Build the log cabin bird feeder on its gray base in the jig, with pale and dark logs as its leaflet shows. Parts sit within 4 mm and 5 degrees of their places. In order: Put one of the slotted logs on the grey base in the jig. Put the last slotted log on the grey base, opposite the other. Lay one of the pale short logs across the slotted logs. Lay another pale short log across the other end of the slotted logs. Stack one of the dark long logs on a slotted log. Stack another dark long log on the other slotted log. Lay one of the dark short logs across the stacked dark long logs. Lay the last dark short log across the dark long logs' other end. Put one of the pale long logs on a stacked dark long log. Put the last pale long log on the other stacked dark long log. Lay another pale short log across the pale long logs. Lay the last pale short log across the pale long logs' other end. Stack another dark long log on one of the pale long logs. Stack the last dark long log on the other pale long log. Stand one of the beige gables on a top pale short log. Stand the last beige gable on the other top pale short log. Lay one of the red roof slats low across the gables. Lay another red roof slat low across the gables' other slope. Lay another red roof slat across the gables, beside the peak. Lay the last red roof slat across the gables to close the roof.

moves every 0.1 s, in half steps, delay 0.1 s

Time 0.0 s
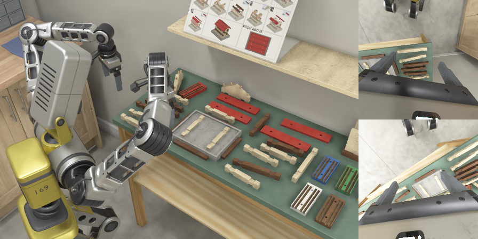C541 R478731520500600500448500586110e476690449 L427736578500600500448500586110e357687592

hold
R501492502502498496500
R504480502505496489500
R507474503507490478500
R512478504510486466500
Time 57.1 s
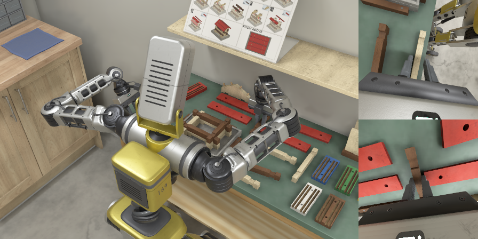C541 R578795572500600500578500438017e582729501 L446787579536588470437500423029e369755556

R476454483504498492500
R455450471506494488500
R437444466506492488500
R426442464505492489500e491442480
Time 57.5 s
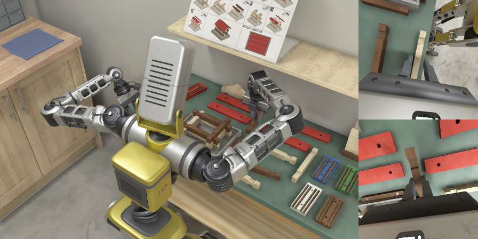C541 R571785567506600504580497440017e583722496 L446787579536588470437500423029e369755556

R418440470498494494500e481448494
R412440479494496499500e472460512
R405450494492498506500e464470528
R399464503491500509500
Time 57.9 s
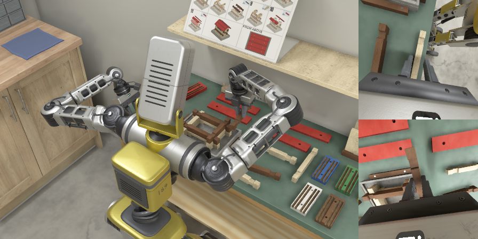C541 R553772562510599504582494443017e580711495 L446787579536588470437500423029e369755556

R394480513494504509500
R392494520496506508500
R393506522497506507500
R396516522502506506500
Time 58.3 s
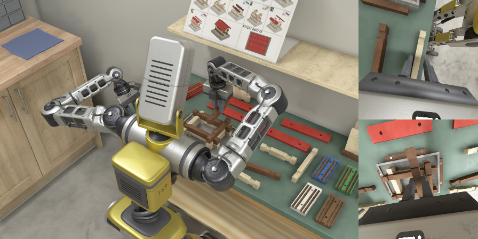C541 R529769565504600499581496441017e569708505 L446787579536588470437500423029e369755556

R402518520502506506500
R414520517501504504500
R439522514502504503500
R465522510
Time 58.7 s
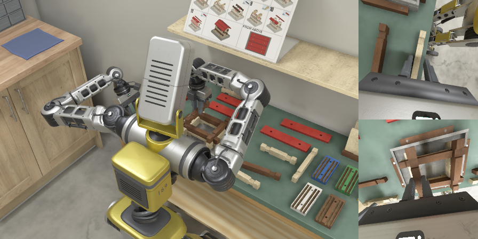C541 R509773570501600499578499438017e557709515 L446787579536588470437500423029e369755556

R486514505
hold
hold
hold
R502506499 L500508500
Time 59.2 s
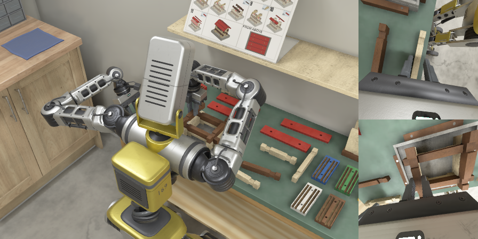C541 R506775571500600500578500437017e554711518 L446787579536588470437500423029e369755556

R500512497 L500516500
R499514498 L498522501
R500516500 L498524501
R500516500 L500526500
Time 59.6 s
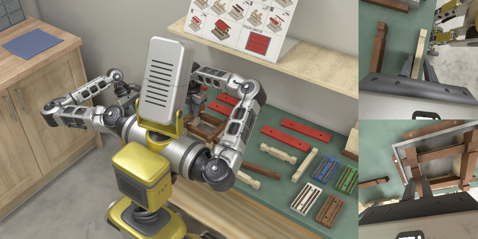C541 R506777570500600500578500437017e555712518 L446790580536588470437500423029e368755555

R501514502 L500524500
R500512500 L500518500
R500508500 L500512500
R500506500
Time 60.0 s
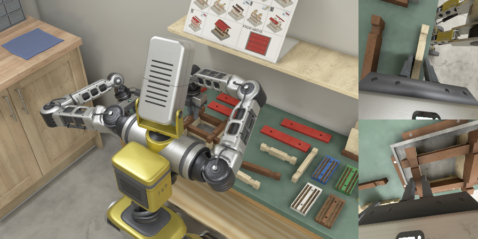C541 R506780570500600500578500437017e555713518 L446795579536588470437500423029e368755554

R500502500
hold
hold
R500500500500500500511 L500500500500500500472
hold
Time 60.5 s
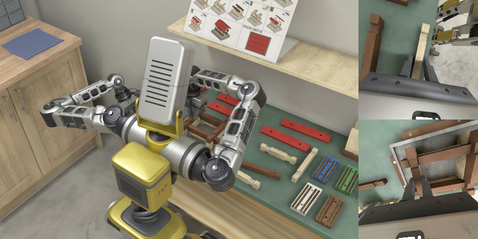C541 R506781570500600500578500437017e555713519 L446796579536588470437500423029e368755554

hold
hold
R500492500 L502490499
R500476500 L503474498
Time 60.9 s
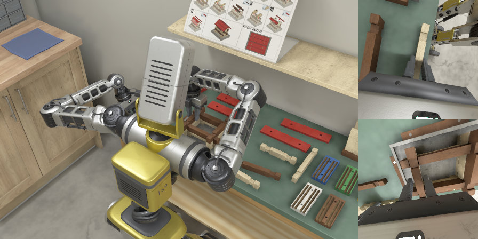C541 R506781570500600500578500437028e555713519 L446796579536588470437500423018e368755554

R511470495 L514462492499502498500
R528474485 L535456480496504498500e513494532
R549482473 L557452470496504498500
R569486463 L570450460495504496500
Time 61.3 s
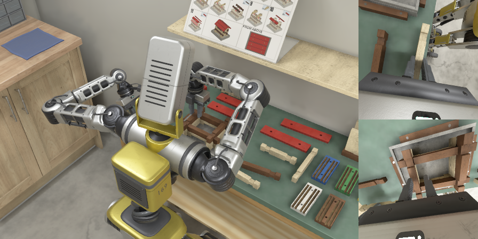C541 R510775568500600500578500437028e557711516 L452787576537588468435500424018e369754558

R584490456 L578450455494506495500
R590494451498500501500 L583452454494506495500
R592496450 L584454456495504496500
R592498450501500502500e562500422 L586460456
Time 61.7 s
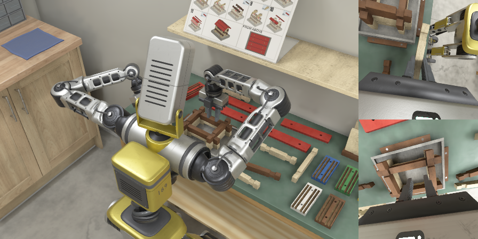C541 R529773558499600500578501437028e572709504 L469776567537585463432498426018e377744573

R591502448501500502500 L592468460
R592506450 L594476463e593424562
R593510451 L597486468501496502500e604420554
R592512450500500500500 L600494471505492504500
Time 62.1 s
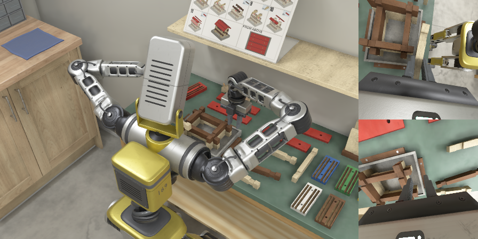C541 R549774547498600501578502437028e585711486 L489770558537585463432498427018e394729588

R590514451 L596498473507492503500
R591516453 L589500476506492501500
R591516453 L569506483506494501500
R592516450499502498500 L547514491504496499500
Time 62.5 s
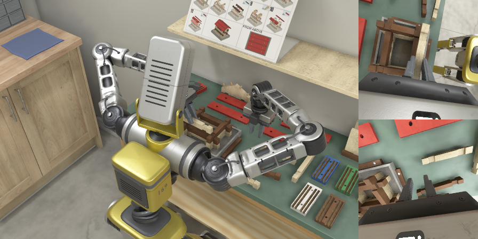C541 R569777536498600501578503437028e592716469 L508770551536588469436499423018e420715595

R590516451e509520437 L527512496e530488501
R591518453498500497500e506518442 L509506499
R591518453e504522446
R591518453e501524450
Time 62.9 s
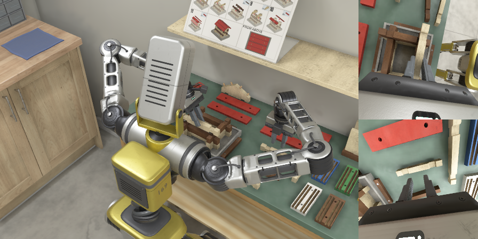C541 R589781525499600501578501437028e595722454 L513772550537588470437500422018e428712595

R587516453e499520457
R581518455
R565518467
R543522477
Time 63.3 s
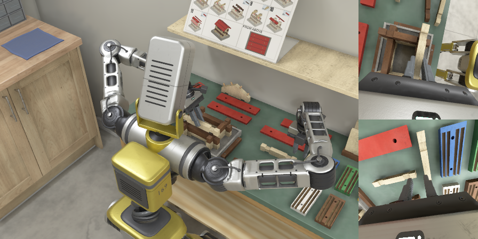C541 R608785514499600500578501437028e595727444 L513772550537588470437500422018e428712595

R524520488
R509510496499500498500
hold
hold
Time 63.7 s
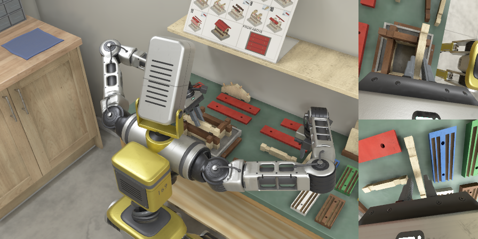C541 R612788512500600500578500437028e595729442 L513772550537588470437500422018e428712595

hold
hold
R500508500 L501506502
R500516500 L500510503
R500524500 L498514501500498500500
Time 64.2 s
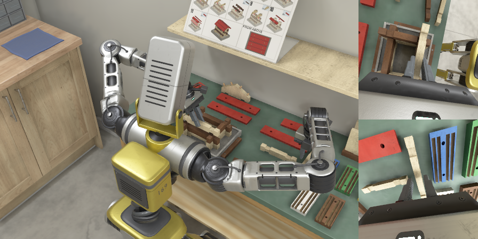C541 R612789512500600500578500437028e595729442 L513773551537588470437500422018e428712595

R500526500 L499516498
R500526500 L502516499
R501524502 L500514500
R500518500 L500512500
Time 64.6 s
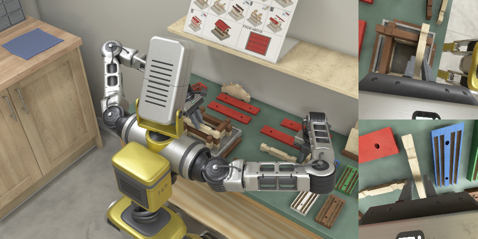C541 R612795512500600500578500437028e595730443 L513776551537588471438500422018e428714596

R500510500 L500508500
R500506500 L500504500
hold
hold
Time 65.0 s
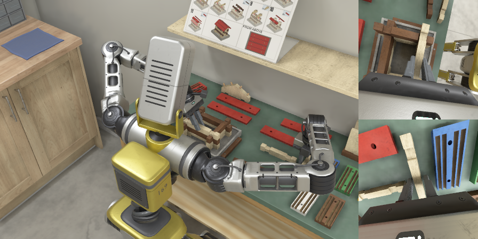C541 R612797512500600500578500437028e595731443 L513778551537588471438500422018e429714596

hold
R500498500500500500472 L500500500500500500511
hold
R500500500
hold
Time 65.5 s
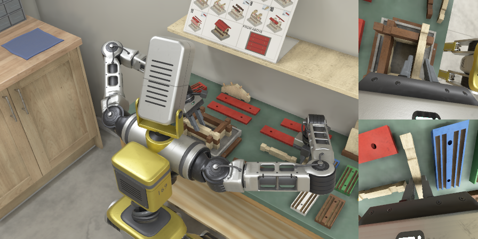C541 R612797512500600500578500437018e595731443 L513778551537588471438500422029e429714596

R500490500 L500492500
R498472501 L500474500
R492454506500496500500 L499462496
R478442513500488500500 L498460484500502500500e500476490
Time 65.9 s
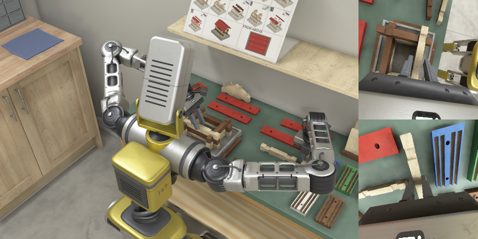C541 R612793513500600500578500437018e595731443 L513774550537588471438500422029e428714596

R458444524500476500500 L499460464
R439452538500466500500e498472526 L498460438500504500500
R426464548501460502500e499472537 L498462421500506500500
R419472552503458500500e500476544 L498462411500506500500
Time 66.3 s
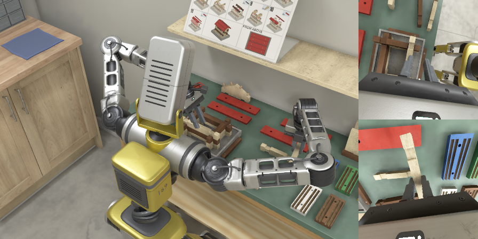C541 R601782519500600500589500454018e595726446 L513765540536588470436500423029e430707593

R418478553503456500500e499480547 L499466408500506500500
R418482553504456502500e496480554 L498472411
R416484554504458502500 L499480425498502501500
R416482554503458500500 L498488445
